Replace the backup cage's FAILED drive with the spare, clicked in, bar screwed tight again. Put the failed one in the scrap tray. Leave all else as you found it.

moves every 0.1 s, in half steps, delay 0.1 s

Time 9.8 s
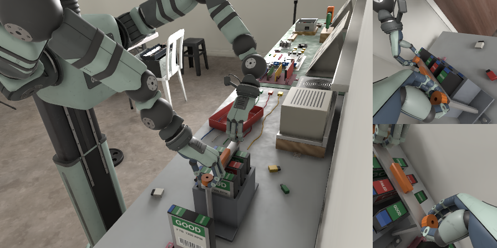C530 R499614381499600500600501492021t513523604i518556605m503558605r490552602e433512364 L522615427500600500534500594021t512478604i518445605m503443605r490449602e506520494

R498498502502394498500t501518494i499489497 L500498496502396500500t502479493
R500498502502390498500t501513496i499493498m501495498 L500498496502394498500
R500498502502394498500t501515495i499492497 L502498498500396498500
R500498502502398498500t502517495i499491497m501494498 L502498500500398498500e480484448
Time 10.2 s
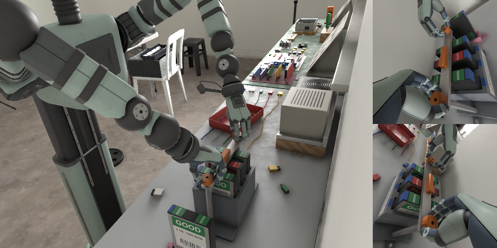C530 R499614381500600500581500558022t513522604i518556605m503557605r490552602e430516358 L522615426500600501466499594021t512477604i518445605m503443605r490449602e504515497

R500498502500398500500t501520493i499489497m500494498 L502498500502400500500
R500498502500400500500t501523492i500487496m500493498 L504500502502400500500t502481494m500508497
R500498502500400500500t501525491i500486496 L504500502500400498500
R500498504500396500500t501525491i500484495m501491497r500499500 L504500504502396498500t502484495i500509498m500507498
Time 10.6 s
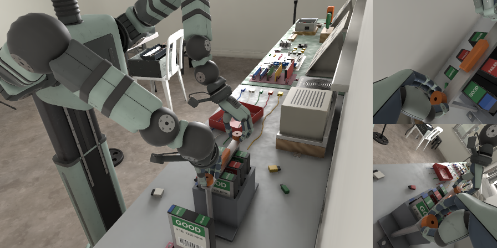C530 R499614381500600500508500600021t513524604i518556605m503558605r490552602e442525364 L523615425500600500407500536021t513477604i518445605m503443605r490449602e496512476

R501498506500398500500t501519494i499488497m501492498 L504498504502396500500t501490498i500505499m500504499
R501498506500424500500t500506498i499496499m500497499 L503498506500422498500t500496500i500502500m500501500
R501498506500454500500t500499500i499501500m499500500r500501500 L501500506500452498500t500499500i500499500m500499500
R499498506500480500500 L501500506500476500500t500499500r500499500
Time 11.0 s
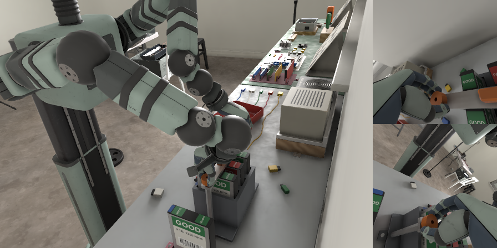C530 R499614381500600500452500587023t514522604i518557606m503558606r490551602e451533372 L523614425500600500402500478023t512479605i518444605m503443605r490449602e490517462

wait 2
Rt499502500m501500500 Lt500498499
Ri500498499
Rt499503499 Lt500497499i499501500
R499498506m500499499
R501498508t499504499 Lt500498500m500501500r500496500
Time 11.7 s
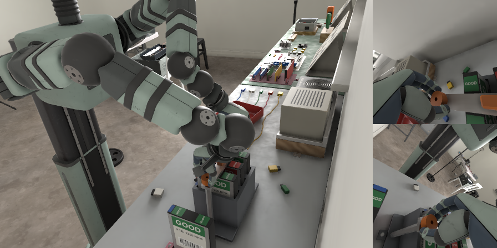C530 R499614381500600500450500587024t514521604i518557605m503558606r490552602e451533372 L523615425500600500403500475024t512480604i517444605m503442605r490448602e490518461

R501498508t498501500i499500500r500505500 Lt500496500i500502500r500497500
R499498508500498500500t499506499i499498500m500498500r500502500 Lt501492498i500504499m500502499r500501500
Rt499513497i499494499m500496499r500499500 Lt501489498i500505499m501503499
Rt500519495i500491498m500495499 Lt501492498i500503499m500502499
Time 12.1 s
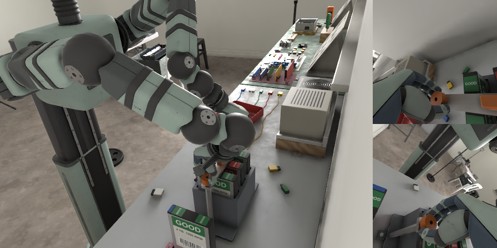C530 R499614381500600500449500586023t514520604i517557605m503556605r490554602e452533373 L523615425500600500403500475023t513479604i517444605m503443605r490447602e490518461

Rt500511497i500495498m500498499r500499500 Lt500496500i500502500m500501500r499500500
R499498506500498500500t500501500i500500499m500501500r500502500 L500498504500498500500t500499500i500501500m499500500r500498500
R499498506500508500500t500498500i500501500m500502500r500503500 L498498504500510500500t500501500i500499500m500499500r500497500
R499500506498540500500t500498500i500502500m500502500r500503500 L496500504500540500500
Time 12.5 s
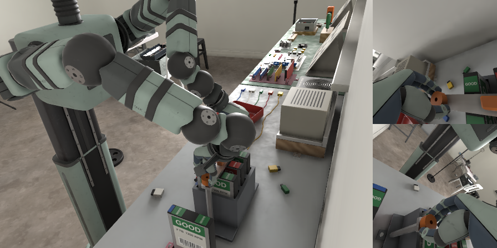C530 R499614381500600500451500587025t515520605i518557605m503556605r490554602e451533372 L523614425500600500403500478024t513480605i517444606m503442605r489447602e490518462

R499502506498572500500t499498500m500503500r500503500 L496500502498572500500t500501500i500498500m500498500r500498500e526478553
R496500504500594500500i500502500 L494498505498594500500t499501500i500498500m500498500r500498500
R496500504500602500500t500497500i500504500m500504500r500504500 L493498505498602500500t499504500i500496500m500495500r500495500
R496500504498600500500t501497499e445464458 L492498503498598500500t499504500i500495500r500492500
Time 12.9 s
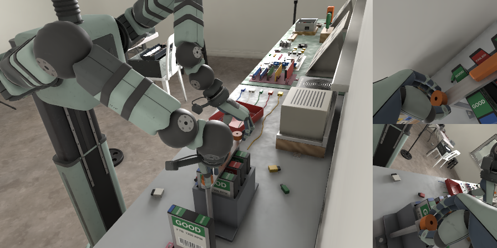C530 R499615382500600500515500599031t513516605i518560605m503559605r490557602e442524364 L523615426500600501409500541028t513482605i518441606m503440605r489444602e496512477

R498500502498596500500 L496498502498596500500t500503500
R500500502498596500500t500499500m500502500r500502500 L498496502498600502500r500495500
R502500502498602500500t499500500r500504500 L498496502498604502500e530528573
R502498500498604498500t499501501 L498498502498606500500
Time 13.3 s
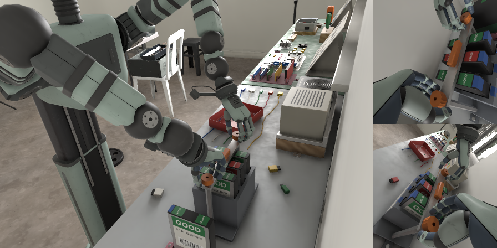C530 R499615382499600500579501561035t514514604i518562605m503562605r490561602e431517358 L522615426500600501463499593035t512485605i518437606m503437605r489437602e504514496

R500498500498606498500 L500500504498606500500
R498498500498604500500i500501500 L500500504498604500500
R500498500498598500500e540484548 L500498502498600500500
R502498498498594498500 L500500502498596500500
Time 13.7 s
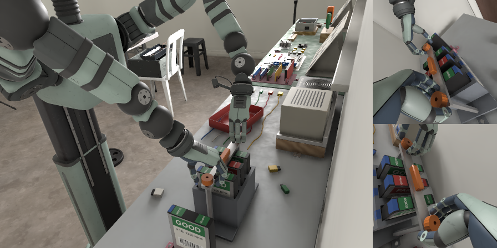C530 R499615382499600500599501488035t513515605i518563605m503563605r490563602e434512365 L523615426500600500539500592035t513485605i518437606m503437605r489436602e506520494

R500498498500594498500 L498500504500594500500
R500498500500598500500t499504500i500498501m500498501r500497500 L496500504500596500500t500496500i500503500m500503500r500503500
R500498500498604500500t499506500i500496501m500496501r500494500 L496500502500602502500t500494500i500506500m500505500r500505500
R498498500498596500500m500496500 L498498502500594502500t500494500r500505500
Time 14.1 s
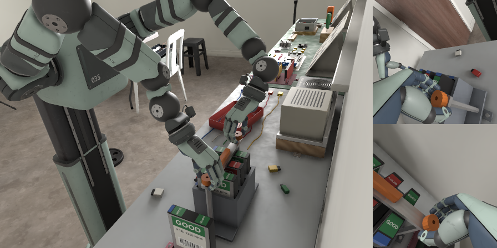C530 R499615382500600500566500425031t513518605i518562606m503561606r490561602e448512383 L523615427500600500591500541030t513482605i518440606m503439605r489438602e506529480

R498500500498570500500t500505500i500494500m500495500r500495500 L498498502500568500500t500495500i500505500m500505500r500505500
Rt501508498i500495499m500497499 L496498500502526500500t500492499i500505499m500502500
R496500500500478500500t502517495i500491497m501495498r500496500 L494498501502476500500t501483495i500510497m501504499r500506500
R496498502502436500500t502518494i499491497m501495498 L494498501500436498500t501481494i500511497m501504498
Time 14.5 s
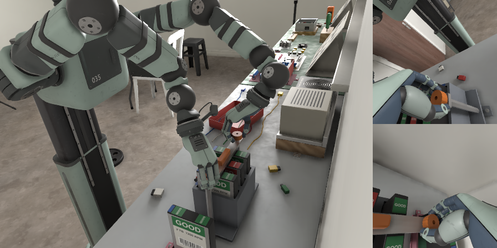C530 R500615382500600500542500409023t513522605i518558606m503558605r490556602e452515389 L523615427500600500599500515023t513479605i518443606m503442605r489443602e504534474

R496498502502414500500t501517495i499491498m501494499r500497500 L494496501500412500500t502483495m500505499
R496498502502406500500t501517494i499490497m500493498r500498500 L494496499500404500500m500505498r500503500
R498498502502404500500t501518494i500489497 L494496499500404500500t503485496i499509498e506464568
R498498502502404498500t501516495i500490498 L494496499500404500500t502486496i499508498m500504499
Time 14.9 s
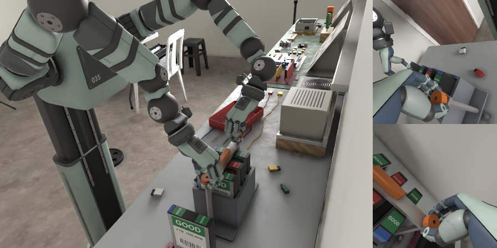C530 R499615382499600500592501462021t513523604i518557605m503558605r490553602e439511372 L523615427500600500562500579021t512478605i518444605m503443605r489448602e506523489

R498498502502402498500i500491498m501494498 L494496499502402500500t502488497i499506498m500503499
R500498502502396500500t501515496i499493498m501495499 L496496496502398500500t502491498i499504499m500502500
R500498502502392498500t501513496i499494498m501496499e479532458 L496496498500396500500t503493498i500503499e492478521
R500498504502392498500t501511497i499496499 L496496498500394500500t503494499
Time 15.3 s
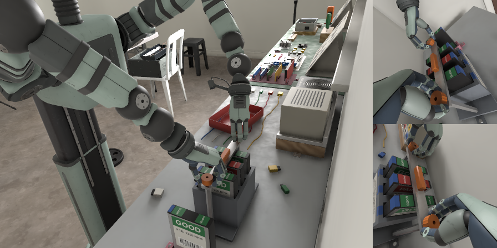C530 R499615381500600500593500537022t513522604i518556605m503557605r490553602e430515359 L522615426500600501489499599022t512478605i517444605m503442605r489449602e505516498

R500498504502396498500t500510497i500497499m500497499 L498498498500396500500t503495499i500503499m501502499
R500498504502398500500m500498499 L498498500500402500500
R500498504500402500500t499512497 L498498500502406500500
R501498506500404500500t499514496i500495499m500498499 L498498500502406498500t502493498i499505499m500504499
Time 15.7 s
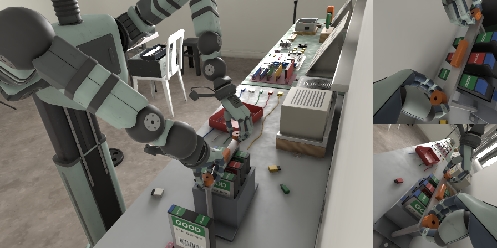C530 R499615381500600500549500587022t514521604i518556605m503557605r490553602e434520359 L523615426499600500430499571023t513478605i518443605m503441605r489449602e502513491

R501498506500404500500t499517495i500493498m500497499 L498498500502404498500t502490498i499507499m500505499e464512399
R501498506500398500500t499518495m500496499 L500498500502398500500t502489497i499508498
R501498508500400500500t499512497i499494499m500497499 L500498502500400498500t501492499i500506499m500504499
R501498508500426502500t500503500i499498500m500499500 L500498502500424498500t500498500i500501500m500501500
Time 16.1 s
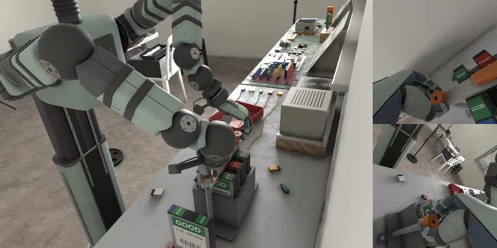C530 R499615381501600500469500595022t514523604i518557605m503557605r490553602e448530369 L523614425500600500400500497022t513477604i517443606m503442606r489449602e492515466

R501498510500462502500t500499500i499500500m501500500 L498498502500460500500t500501500i500499500m500499500
R499498510498512500500t500498500m500501500r500501500 L496498502500514500500i500498500m500498500r500499500
R499498510498558500500i500501500r500502500 L496500504500558500500t500501500r500498500
R499498508498588502500t499499500m500502500 L496500504500586500500t500501500i500498500m500498500
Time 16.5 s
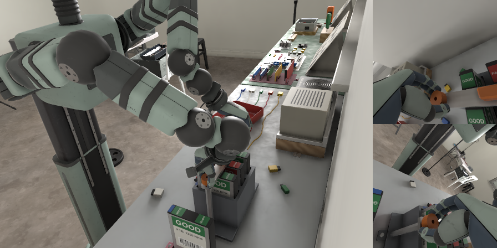C530 R499615381501600500473500596026t515519605i518558605m503558605r490553602e448530369 L523614425500600500400500501025t513479605i518441606m503440606r489448602e492515467

R499498506500600502500t499498500i500504500m500504500r500504500 L494498505500600500500t500504500i500497500m500496500r500496500
R499498506500600502500t500497500r500504500e442466454 L494498505498600500500t500506500i500496500r500493500
R499498506498598502500 L496498504498598502500t500505500m500498500r500490500
R498498504498598500500t501498499 L498498504498598502500
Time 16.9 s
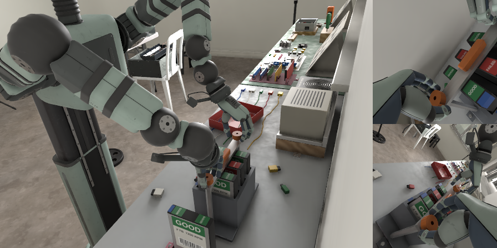C530 R499615382499600500547500588033t513516605i518562605m503562605r490558602e436521360 L522615426500600501427499569034t513484605i518437606m503436606r489441602e500512487

R500498502498600500500 L500498502498602500500t500501500e531528577
R500498500498604500500r500501500 L500498502498606500500
R500500500498606500500t499500500i500501500m500501500r500505500 L500498504498608500500
R500500500498604500500r500506500 L500498504498606500500
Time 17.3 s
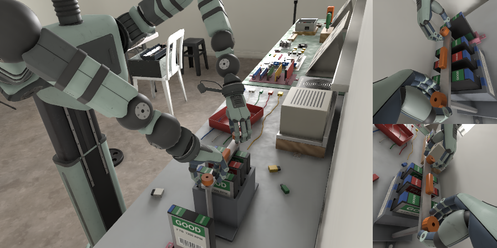C530 R499615382499600500592501538034t514515604i518562605m503562605r490558603e430516358 L522614426500600501488499599035t513485605i518437606m503436606r489437602e504516498

R500498500498598498500 L500500502498598500500
R500498500498596498500r500502500e551486559 L498502502500596500500
R500498500498594500500 L498500504500594500500
R500498500498596500500t499502500i500498500m500498500r500497500 L498500504500596502500t500497500i500504500m500503500r500503500
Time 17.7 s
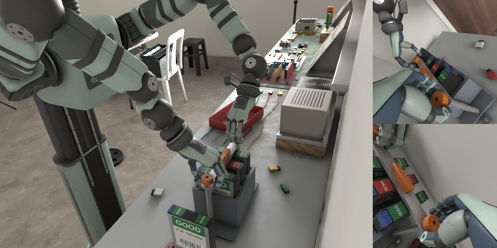C530 R499615382500600500594500466035t513515604i518563605m503563605r489564603e436511367 L523614426501600500560500580035t513485605i518437606m503436606r489437602e506522492

R500498500498602500500t499505500i500495500m500495500r500494500 L498500502500600502500t500494500i500506500m500506500r500505500
R500498500500600500500i500495500 L498498502500598500500i500507500r500505500
R498500500500576500500i500495500m500495500r500495500 L496498502500574500500t500497500i500502500r500505500
R496500500498546500500t500503501 L496498500500544500500t500489497i500508498m500504498r500507500
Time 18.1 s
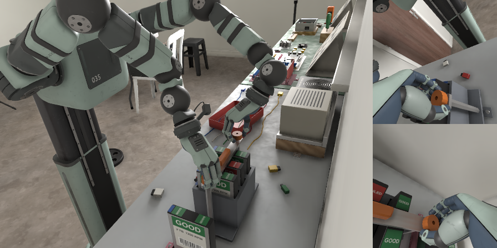C530 R500614382500600500544500410026t512520604i518558605m503559605r489558603e451515388 L523615427500600500599500516025t513480605i518442606m503442606r489442602e505533474

R494500501498522500500i500499500m501500500 L496498500500518500500t501481494i500512496m501505497
R494500503500506500500t501506499i500495499m500498499r500497500 Lt501483495i500511497m501504498
Rt502520493i499487496m500493497r500495500 Lm500504499r500502500
Rt503528488i499481493m500489496 Lt501485496m500505499
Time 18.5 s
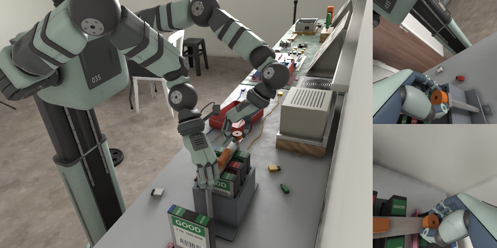C530 R500614382500600500535500406022t513523604i518557605m503558605r490555603e453516390 L523615427500600500600500508022t513478604i518444605m503443605r489448602e504535473

R496498500t502522492i499484495m501491497
Rt501519493i499484495m501490497r500498500 Lt501486496m500504499
Rt500517494 L494496503t501487497i499508498
Rt500514496i499488497m500491498 Lt501489497i499507498m501503499
Rt500512496i499490497m500494498 Lt501490497
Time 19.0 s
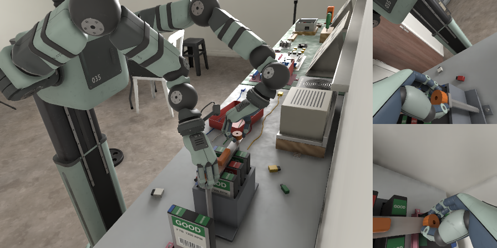C530 R500615382500600500535500406020t514524604i518556605m503558605r490551603e453516390 L523615427500600500600500508022t513478604i518444605m503443605r489448602e504534473

Rt499510497i499491498m501495499 Lt501490498i499506499m501502500
Rt499507498i499493498 Lt501491498i499505499
Rt499505499i499494499m501496499
R496500500500480500500t498504499i499495499 L494498501500482500500t501491498m500502499
R494500503502450500500 L494498501500452500500t501493498i500505499
R494500503502426500500 L494498501500426498500i500504499
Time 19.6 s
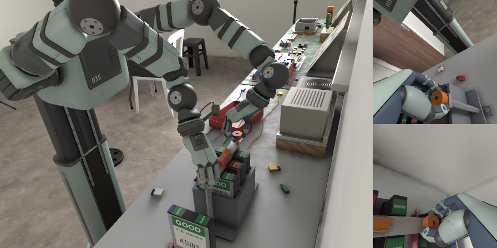C530 R500615382500600500545500411022t513522604i518556606m503557605r490551603e450514387 L523615427500600500598500519023t513479604i517444606m504443605r489448602e505532476

R494502503502410500500t499505499 L494498501502410498500t501494499
R494500503502402500500t500507499i500494499e439494408 L494498501500404500500t502491498i500505498e510464571
R494500501502402500500t500508498i500493498 L494498499500404500500t503488497i500506498m500503499
R496500500502402500500 L494498499500404500500
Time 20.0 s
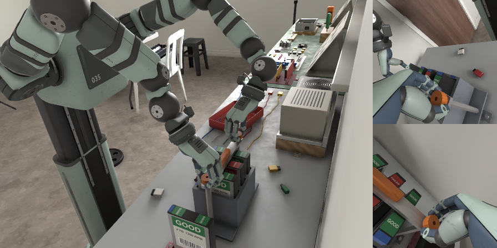C530 R500615382499600500587500450022t512522604i518556606m503558605r490551603e442511374 L523615427500600500571500570023t512479604i518444605m503443605r489448602e506524487

R496500500502398498500i499495499 L494496499500402500500t503486496i500507498
R496500500502396498500t501507498i499496499 L494496499500398500500t503484496i499508498m500504499
R498500500502394498500t501509498i499496499 L494498499500396500500r500501500e491480513
R498500500502392498500t501510498 L494498499500394500500t504485496
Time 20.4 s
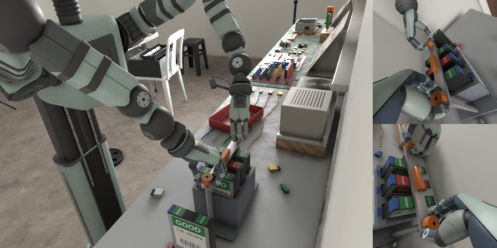C530 R499615382499600500594501533022t512521604i518555605m503556605r490551603e430516358 L523615426500600500493500600022t512478604i518444605m503443605r489448602e505516498

R500498500502396498500t501512497i500495498 L496498498500398500500
R500500500502400498500t500513497m500497499 L496498498500402500500t504489497i500508498
R500500502502406500500t499514497i500495499 L498498498502406500500t504491498
R500498502502406500500t499515496i499494499 L498500498502406500500t503492498i500507498e467502401
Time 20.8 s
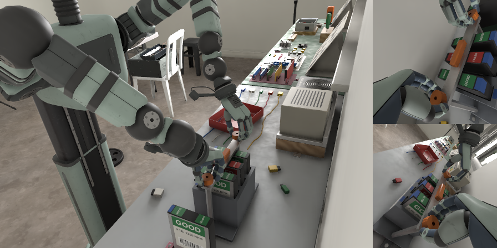C530 R499615381500600500544500590022t514520604i518554605m503555605r490551603e437522361 L522614426500600500426500567022t512477604i518443605m503442605r489449602e499512485

R502500502502402498500t499516496m500497499 L498500500502404500500
R502500504500396498500t498513496 L500498500500398500500t502492498m501504499
R503500506500406498500t498507499i500496499m500498500 L498498500500406500500t501496499i500504499m500502499
R503500506500434500500t499500500i500499500m500499500 L498498500502432500500t500499500i500501500m499500500
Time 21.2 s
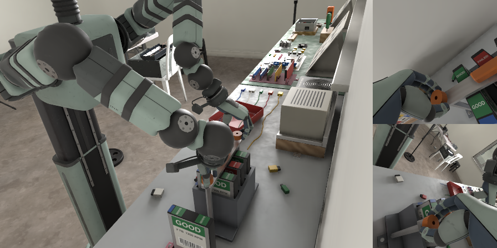C530 R498615381500600500472500596021t515521604i518555605m503556605r490551603e449531370 L523614426500600500400500500022t513478604i518443605m503442605r489449602e492516466

R503500508500478500500t499499500i501500500m500501500r500501500 L496498500502476500500t499500500i500499500m500499500r500499500
R503500508500528500500t499499500i500501500 L496500500500528500500t500501500m500499500
R501500506498568500500t498499500m500502500r500502500 L496500502500568500500i500499500m500499500r500498500
R499498506498594500500i499501500m500502500r500502500 L494500505498592502500t500501500i500499500m500499500r500498500
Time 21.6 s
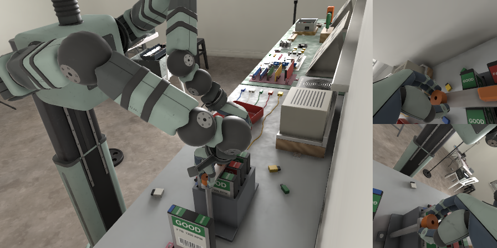C530 R499615381500600500463500593025t515519604i519556606m503556605r490551603e450532370 L523614425500600500400500490025t513479604i518441605m503441606r489449602e491516464

R499496506498602500500t500496500i500504500m500505500r500505500e440458450 L494498505498602502500t500505500i500495500m500495500r500495500
R498496504500600500500t500496500i500506500m500505500r500508500 L494498505498600500500r500492500
R498498502500598500500t500496500r500510500 L496498504498598500500m501497500r500490500
R500498502498598500500t499499500 L498498502498598500500m501500500e536524588
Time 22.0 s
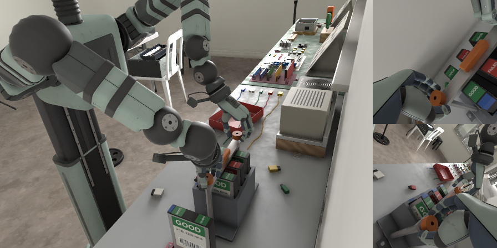C530 R499615382499600500543500590034t514515605i518561606m503561605r489558603e434521359 L522614426500600500425500566033t513483604i518437605m503436606r489442602e501512489

R500498502498602500500t499501500m500501500 L500498502498602500500
R500498502498606500500i499501500 L500500504500606500500
R500500500498606500500 L500500502500608500500
R500500498498602500500 L498500502498606500500
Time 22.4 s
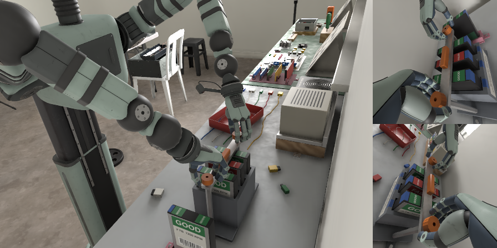C530 R499615382499600500594501533035t513515605i518563606m503563605r489563603e430515359 L522614426500600501493499600034t513484604i518436605m503437606r489437602e505517498

R500498498498598498500e539488544 L500498502498600500500
R502498500498596498500 L500500504500596500500
R500498500498594500500 L498500504500594500500
R500498500498598500500t500504500i500496500m500497500r500496500 L498500504500596500500t500497500i499504500m500504500r500504500
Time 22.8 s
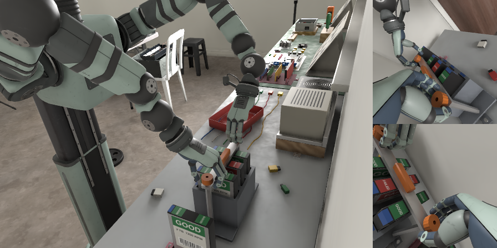C530 R499615382500600500592500460035t513515605i517563606m503563605r489563603e441512372 L523614426501600500564500577034t513484604i518436605m503437606r489436602e506524487

R500498500498604500500t500505500i500494500m500495500r500494500e568524585 L498500502500602500500t500495500i499505500m500506500r500506500
R498498500498594500500t500505500i500494500 L496500502500592502500i500505500
R496500500500566500500t500505500i500496500m500495500r500496499 L496498500502564502500t499496500i500505500m500504500r500504500
R496500500500524500500t500503499i500497499m500499499r500495500 L496498500502520500500t500497499i500502499m500501499r500505500
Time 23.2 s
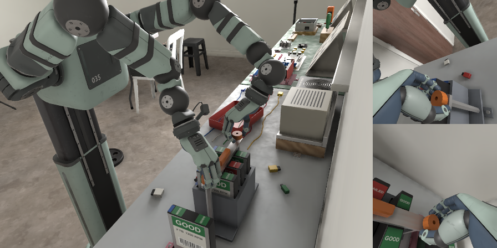C530 R500614382500600500545500411026t513520605i517558606m503559605r489558603e452516387 L523615427500600500598500518026t513480604i518441605m503442606r489442602e504534474

R494500501500472500500t501512497i500492498m500497499r500496500 L494498501500470498500t501486496i500508498m500504498
R494500503500432500500t502520493i500488496m501495498 L492496503500432498500t502476492i500512496m500507497
R496498502502412500500t502523492i500487496m501493498 L492496501500412500500t502475491i499513496
R496498500502404500500i499486496 L492496499500404500500t503473489i499514495m500508497e512464571
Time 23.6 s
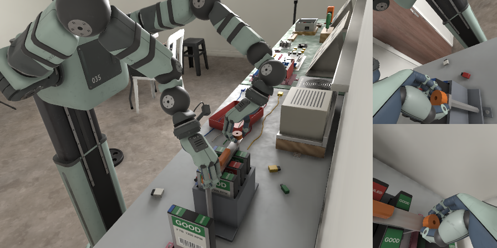C530 R500615382500600500568500426021t513523604i518556605m503559605r489554602e445513378 L523615427501600500590499544021t512478604i518444605m503443605r489446602e506527482

R496498500502404498500t501517495i499489497m500494498 L492494499500402500500t504475490i499512496
R498498502502404498500e444502434 L494494497500404500500t504476491i500513496m501509497r500502500
R498498502502402500500t501516495i500490497 L494496497500402502500t503480494i500511497m501508498
R500498502502398500500t500513496i500492498m501496499 L494496497500398502500t503484495i499508498m501506498
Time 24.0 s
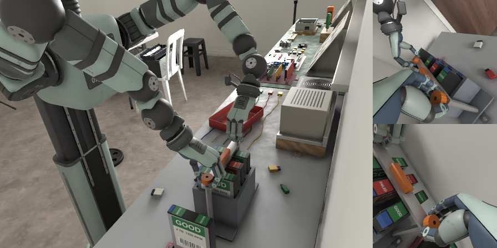C530 R499615382499600500600501490021t513523604i518556605m503558605r489554602e432512363 L523615427500600500536499593021t512477604i518444605m503443605r489447602e506520496

R500498502502394498500t500511497i500494498m501497499 L494496497500394500500t503487497i499506499m501505499
R500498502502390498500t500511497i499496499m501498500 L494496497500392500500t503490498i499505499m501504499
R500498502502394498500t500511497m500499500 L496496498500398500500t503491498i500504499e484480464
R502498502502402498500t500513497i499495499 L496498498500404500500t503493499i500503499m500504499
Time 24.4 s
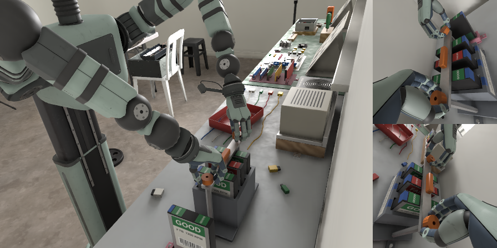C530 R499615381500600500576500564022t514521604i518555605m504557605r489554602e432518358 L522615426500600500459500591022t512478604i518444605m503442606r489448602e503514495

R502498504500404500500t499514496m500498499 L496498500502404500500t503494499
R502498504500404500500t499515496i500494498 L496498500502404500500t503495499
R502498504500402500500t498515496 L498498500500402498500t503495499
R503498506500398500500i500492498 L500498500500398498500i499505499m501505498
